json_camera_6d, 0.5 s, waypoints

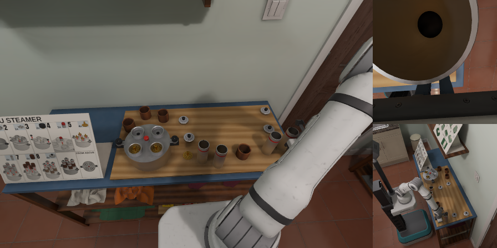R 477 152 799, 0 64 77, 100 -4 4, 12. Base. Camera 753, 0 -64 -77
{"arm": {"position": [0.477, 0.152, 0.799], "rotation": [-0.059, -0.765, 0.641, 0.998, -0.045, 0.039], "gripper": 0.012}, "base": [0.000, 0.000, 0.000]}

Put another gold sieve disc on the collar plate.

{"arm": {"position": [0.478, 0.136, 0.779], "rotation": [-0.059, -0.765, 0.641, 0.998, -0.045, 0.039], "gripper": 0.000}, "base": [0.000, 0.000, 0.000]}
